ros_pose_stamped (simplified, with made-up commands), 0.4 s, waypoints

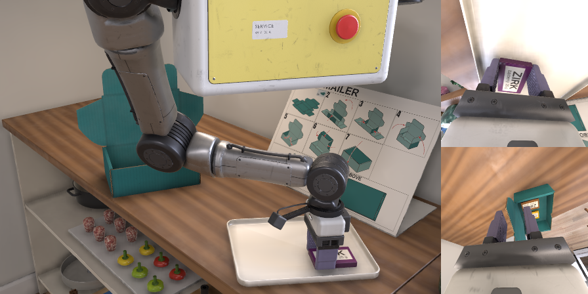R 552 -16 1049, 0 1 -100, -100 2 0, 34. L 24 -126 822, -1 0 -100, 99 -16 -1, 53. Base. Camera -707 275 1402, 89 -23 -39, -25 -97 0
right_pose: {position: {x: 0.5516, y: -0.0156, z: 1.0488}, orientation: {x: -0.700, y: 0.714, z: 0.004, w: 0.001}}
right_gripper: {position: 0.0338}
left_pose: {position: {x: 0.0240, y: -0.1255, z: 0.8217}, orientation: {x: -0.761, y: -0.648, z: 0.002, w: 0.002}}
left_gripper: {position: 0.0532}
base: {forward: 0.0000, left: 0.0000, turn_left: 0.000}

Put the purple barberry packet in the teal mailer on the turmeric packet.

right_pose: {position: {x: 0.5514, y: -0.0158, z: 1.0487}, orientation: {x: -0.700, y: 0.714, z: 0.004, w: 0.001}}
left_pose: {position: {x: 0.0404, y: -0.1140, z: 0.8574}, orientation: {x: -0.731, y: -0.683, z: 0.002, w: -0.002}}
left_gripper: {position: 0.0450}
